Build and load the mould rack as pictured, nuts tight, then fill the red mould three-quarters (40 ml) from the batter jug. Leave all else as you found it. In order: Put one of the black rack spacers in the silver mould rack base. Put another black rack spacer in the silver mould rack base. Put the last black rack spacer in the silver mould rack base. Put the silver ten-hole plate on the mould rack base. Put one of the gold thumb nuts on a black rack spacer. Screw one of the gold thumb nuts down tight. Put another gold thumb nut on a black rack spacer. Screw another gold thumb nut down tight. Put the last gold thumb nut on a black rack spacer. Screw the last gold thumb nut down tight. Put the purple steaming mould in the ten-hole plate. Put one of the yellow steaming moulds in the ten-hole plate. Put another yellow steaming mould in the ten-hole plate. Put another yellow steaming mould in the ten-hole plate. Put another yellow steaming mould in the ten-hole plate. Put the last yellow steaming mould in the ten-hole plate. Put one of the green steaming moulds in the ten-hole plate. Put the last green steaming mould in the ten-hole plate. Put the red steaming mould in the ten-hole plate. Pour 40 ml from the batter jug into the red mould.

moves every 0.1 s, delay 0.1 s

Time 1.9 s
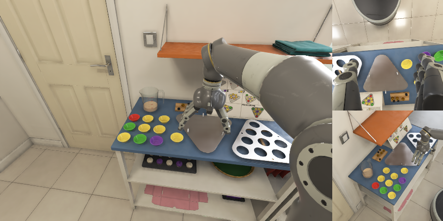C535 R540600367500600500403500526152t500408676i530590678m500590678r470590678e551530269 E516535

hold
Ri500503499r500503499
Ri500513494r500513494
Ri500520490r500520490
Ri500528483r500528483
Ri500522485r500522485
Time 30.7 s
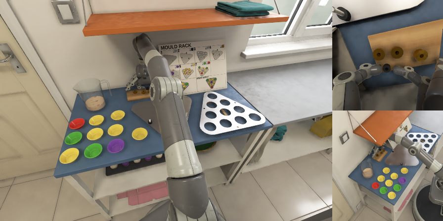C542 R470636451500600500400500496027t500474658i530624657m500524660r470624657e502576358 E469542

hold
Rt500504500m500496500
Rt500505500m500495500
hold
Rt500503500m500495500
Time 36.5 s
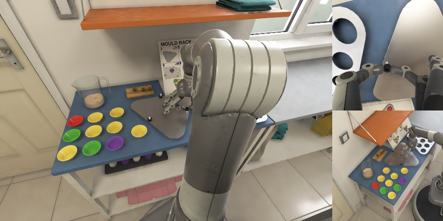C542 R527626391500600500400500497015t500478658i530611668m500517660r470611667e526527296 E469542

R500509500
R500507500
Rm500498500r500500501
Rt500501500m500499500r500500501
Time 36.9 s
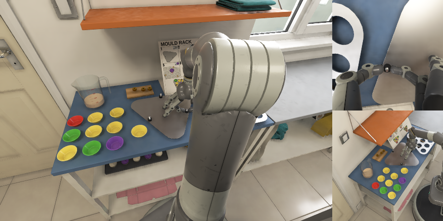C542 R527629391500600500400500497015t500478658i530611668m500517660r470611667e526527297 E469542

Rt500499500m500501500r500499500
Rt500497500m500502499r500499500
Rt500496500m500503500
Rt500495500m500504500
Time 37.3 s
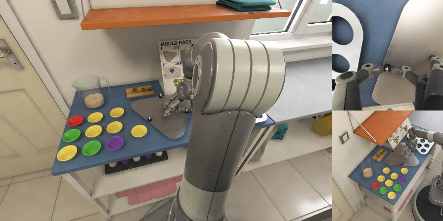C542 R527629391500600500400500497018t500477658i530611668m500518660r470610668e526527297 E469542

Rt500496500i500507495m500506500r500507495
Ri500510493r500510493
Ri500511492r500511492
Ri500507494m500502500
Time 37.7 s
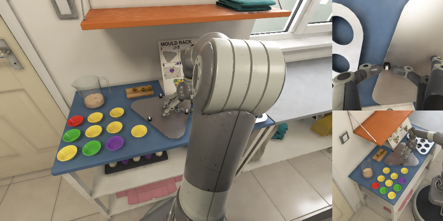C542 R527629391500600500400500497028t500473658i530619662m500524660r470617663e526527297 E469542

R500498500i500504496r500505496
R500490500500501500500i500504497
R503481500500502500500
R515480502500507500500r500502499
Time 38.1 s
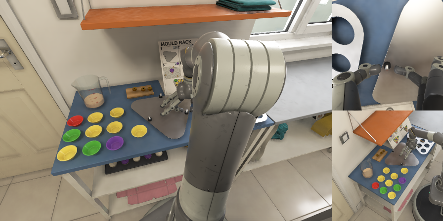C542 R527626391500600500400500498030t500472658i530622659m500526660r470623658e526527296 E469542

R528483504500513500500
R540490506500519501500
R548495507500522501500
R551499507500524500500
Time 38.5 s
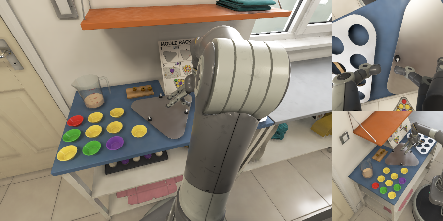C542 R541619393499600501402499520030t500472658i530625656m500526660r470625657e529528298 E469542

R551500506500524500500
R551500506500524500500
R550501507500523500500
R546500506500521500500
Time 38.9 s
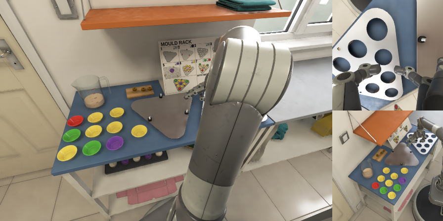C542 R563619396498600500416498554030t500472658i530625656m500526660r470625657e535530305 E469542

R541500505501519500500
R531500504501515499500
R520500503500510499500
R509500501
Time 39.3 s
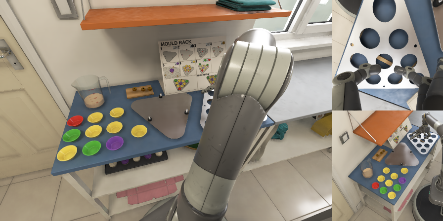C542 R578620398498600501432498573030t500472658i530625656m500526660r470625657e539533309 E469542

R503500500
R500500500501500500500
hold
hold
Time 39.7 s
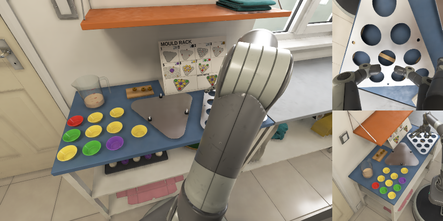C542 R581620399498600502435498576030t500472658i530625656m500526660r470625657e540533310 E469542

Ri500499501m500500501
Rt500493507i500495504m500507507
Rt500475518i500484512m500527517
Rt500451520i500474517m500550518
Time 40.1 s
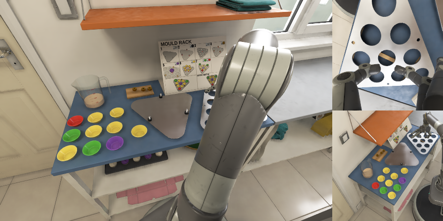C542 R581620399499600502435498576046t500465665i530619661m500535668r470625657e540533310 E469542

Rt500446512i500472517m500555510
Rt500458501i500480511
Rt500478497m500518498
Rt500490497
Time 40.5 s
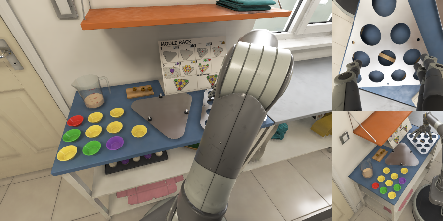C542 R581620399499600502435498576150t500413678i530594677m500587679r470625657e540533310 E469542

hold
Rt500503499i500495500m500496499
R500503500t500509500i500490500m500491500
R500506500t500503501i500497501m500498501r500498502
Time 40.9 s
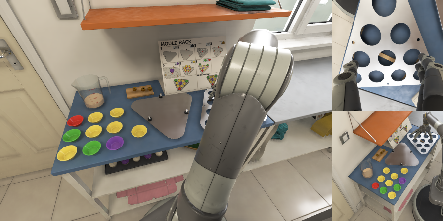C542 R581620399499600502435498576152t500410676i530588678m500587678r470625657e540533310 E469542

R500508500t500501500i500499500m500499500r500499500
R500508500t500503500i500496500m500496500
R500510500t500503499i500496499m500497499e504502501
R500512500t500503499i500497499m500497499r500503497e505502501
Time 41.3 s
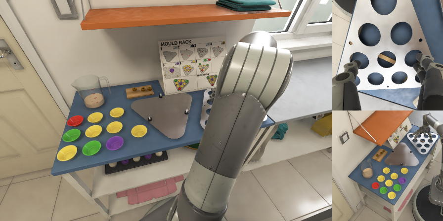C542 R581624399498600502435498576142t500416677i530581679m500581679r470620661e541534310 E469542

R500513500t500499500i500501500m500501500
R499511500t500503501i500497501m500496501r500504497
R500507500t500502500i500498500m500498500r500505495
R500502500t500503500i500497500m500497500r500504496
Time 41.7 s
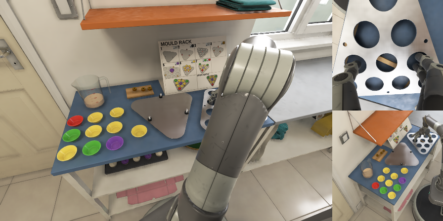C542 R581628399498600502435498576141t500416676i530580679m500580679r470621660e542534311 E469542

R500501500500500500500t500507502i500495501m500496501r500499501
Rt500511503i500492502m500492502r500492506
Rt500509502i500494501m500494501r500492506
Rt500509502i500495501m500495501r500492506
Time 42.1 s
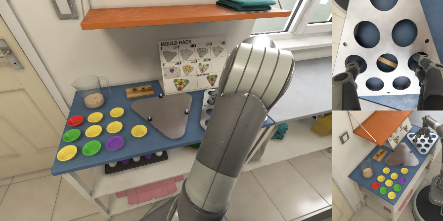C542 R581628399499600501435499576131t500420677i530574680m500574680r470619662e542534311 E469542

R499501501t500508501i500496500m500497500r500492505
Rt500508501i500496500m500497500r500492505
Rt500508501m500497500r500492505
Rt500508500i500496500m500496500r500492505
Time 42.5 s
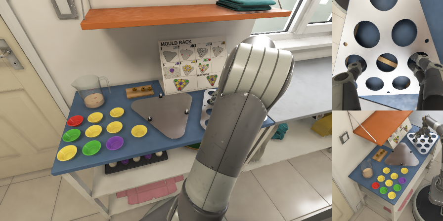C542 R581628399499600501435499576120t500426678i530569680m500570680r470610668e542534311 E469542

Rt500508500i500496500m500496500r500492505
Rt500508500i500496500m500495500r500492505
Rt500507500i500495500m500495500r500492505
Rt500507500m500495500r500492505
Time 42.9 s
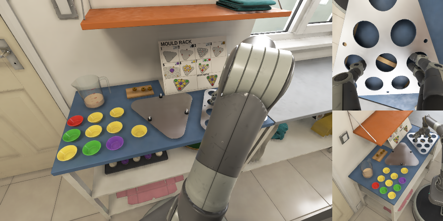C542 R581628399499600502435498576113t500431678i530566680m500567680r470607670e542534311 E469542

R500498499t500508500i500494500m500494500r500492505
R501491499r500492505
R500485499t500508500i500493500
R499481500t500508500m500494500r500496502
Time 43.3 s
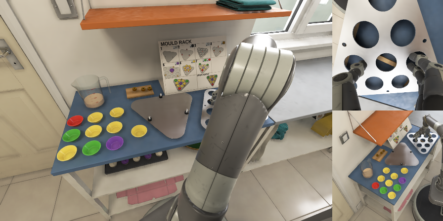C542 R581626399499600502435498576109t500432677i530565679m500565680r470601674e541534311 E469542

R495483500500502500500t500507499i500495499m500494499
R489487499499505500500t500506499i500496499m500495499
R485492498499506500500t500499499i500498499m500499499r500527482
R490497500t500499499i500498499m500498499
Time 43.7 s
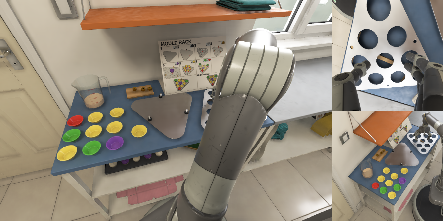C542 R578619399499600501439498579093t500441677i530557679m500557679r470599675e540533309 E469542

Rt500501499
Rt500501500i500498500m500499500
R500500500t500502500i500498500m500499500r500501499
Rt500495501i500505501m500505501
Rt500486501i500517501m500516501r500501500
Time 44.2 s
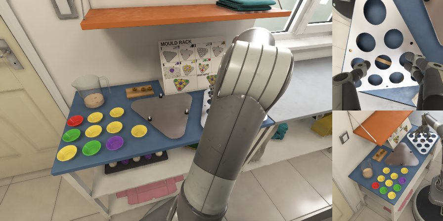C542 R576619399499600501440498580092t500441676i530555678m500556678r470624657e539532308 E469542

Rt500482500i500523500m500522500
Rt500482499i500519499m500518499
hold
Rt500492499r500501499
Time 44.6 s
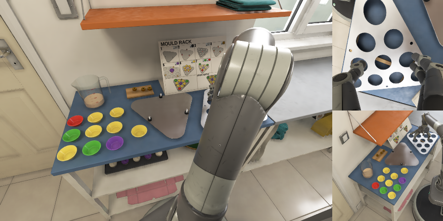C542 R576619399499600501440498580131t500423676i530577679m500577679r470624658e539532308 E469542

hold
Rt500498500
hold
R501501500
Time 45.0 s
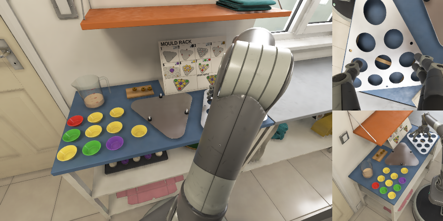C542 R576619399499600501440498580137t500418676i530579678m500579678r470623658e539532308 E469542

R505505500500498500500
R510509501500496500500
R512511501500495500500
R510511501501495500500
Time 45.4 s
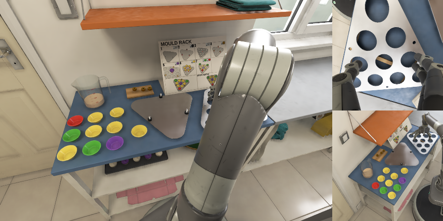C542 R579621399499600501437498578138t500418676i530579678m500579678r470623658e540533310 E469542

R506511501
R503512500
R501512500
R500510500
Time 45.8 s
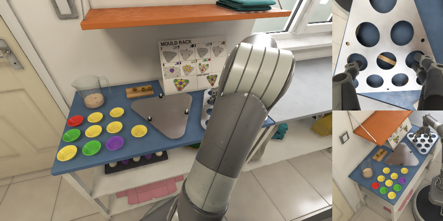C542 R581626399498600502434498575138t500418676i530579678m500579678r470623658e542534311 E469542

R500506500
hold
hold
hold
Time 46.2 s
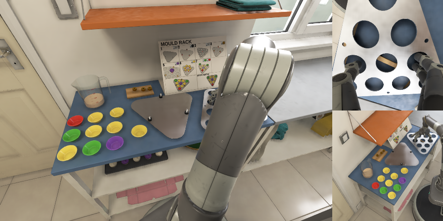C542 R581628399499600501434498575138t500418676i530579678m500579678r470623658e542534312 E469542

Rt500502500i500499500
Rt500510500i500491500m500491500
Rt500513500i500488500m500488500
Ri500488500m500489500
Rt500510500i500488500m500489500
